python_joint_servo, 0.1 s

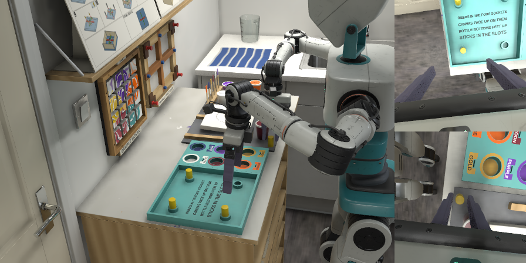R joints 87 45 -90 130 87 -78 -3, 332 -98 50, 1 20 -98, 100 -3 0, 36. L joints 141 75 -124 118 104 -94 40, 381 360 177, 10 0 -100, 0 -100 0, 128. Torso joints 395. Base. Camera 136 1480 953, 26 -84 -48, -96 -26 -6
right.servo_j([1.512, 0.784, -1.571, 2.263, 1.525, -1.367, -0.058])
right.gripper.move(0.036)
left.servo_j([2.460, 1.314, -2.171, 2.062, 1.813, -1.639, 0.697])
left.gripper.move(0.128)
torso.move(0.395)
base.move(0.000, 0.000, 0.000)

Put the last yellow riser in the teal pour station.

right.servo_j([1.497, 0.784, -1.581, 2.264, 1.501, -1.357, -0.057])
